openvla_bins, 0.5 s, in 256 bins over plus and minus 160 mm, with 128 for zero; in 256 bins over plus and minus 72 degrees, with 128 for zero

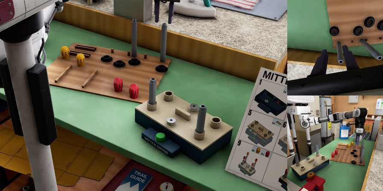R 70 -267 1394, -2 83 55, -98 -13 17, 35. Base. Camera 768, 2 -83 -56

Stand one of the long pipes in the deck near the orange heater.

132 117 166 128 128 128 81 128 128 128
